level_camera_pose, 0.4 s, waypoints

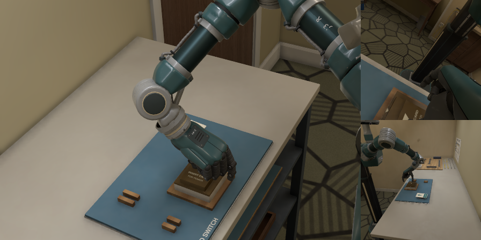R 22 846 850, 8 99 14, 87 0 -49, 44, tips 15 6 124, 15 87 126, 7 43 74, -10 40 65, -21 40 59. Camera 920, -4 64 77, 100 6 0
R505711462508599514587500451044t500500500i500500500m500500500r500500500l500500500

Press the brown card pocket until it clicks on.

R507712461508599514587500451045m500501500r500500501l500499501
